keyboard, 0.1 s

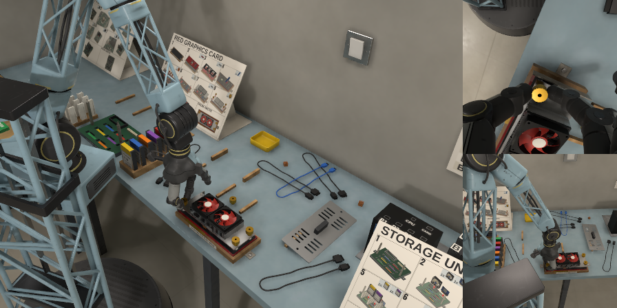R -139 913 969, 0 100 0, 39 0 92, 17, tips 0 -21 175, 30 103 172, 0 19 178, -30 105 172. Base. Camera 983, 0 61 79, 100 0 0

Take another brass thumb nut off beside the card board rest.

> a1 q8 x15 index 0 -2 1
